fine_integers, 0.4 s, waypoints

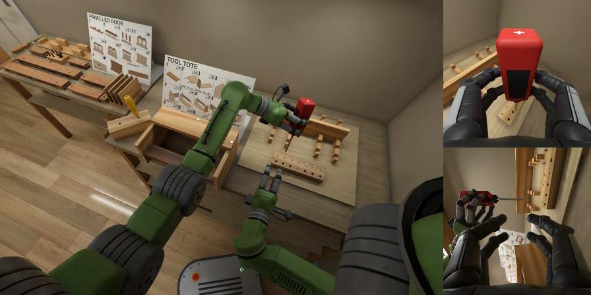R 381 -220 938, 86 -49 -14, -12 7 -99, 34, tips 19 -24 147, 18 25 147, -18 25 146, -18 -25 147. L 518 -333 1034, -10 -88 -47, -97 -2 25, 35, tips 19 25 146, 18 -26 145, -18 -25 145, -18 26 146. Base. Camera 103 -12 1558, 55 -7 -83, -13 -99 0
38144,-21954,93797,-9932,17096,-14892,3376,1891,-2450,14660,1842,2526,14660,-1842,2510,14648,-1842,-2463,14652,51849,-33313,103404,16357,-13717,7105,3453,1895,2501,14614,1842,-2552,14529,-1842,-2517,14477,-1842,2551,14616,0,0,0

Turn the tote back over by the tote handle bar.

38145,-21955,93772,-9936,17091,-14891,3385,1893,-2394,14638,1842,2547,14653,-1842,2574,14660,-1842,-2531,14660,47444,-39147,101545,15098,-14300,9365,1971,1816,-1341,12546,1842,2470,11512,-1842,2377,11480,-1842,-2486,11421,20,0,0
